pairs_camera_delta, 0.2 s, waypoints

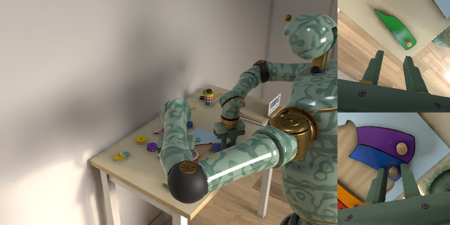R 234 146 1354, 3 87 49, 97 -14 19, 25. L 26 182 1105, 3 87 48, 99 4 -14, 35. Base. Camera 826, -3 -87 -49

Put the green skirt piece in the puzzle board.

R: position x=+0 y=-5 z=-3 | L: position x=+4 y=+5 z=+2
